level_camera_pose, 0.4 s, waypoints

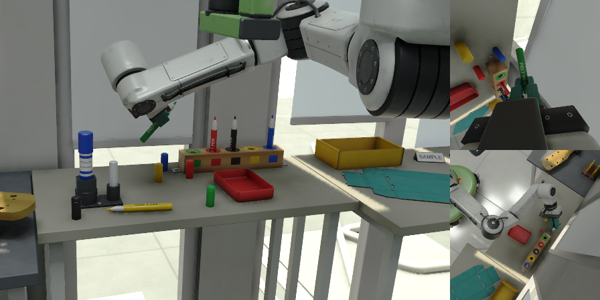R -129 288 1146, 21 60 77, -65 -50 57, 13. Camera 420, 2 30 95, 100 -7 0
R468572536521560577435450557013

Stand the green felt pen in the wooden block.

R481570539533543584412482544000
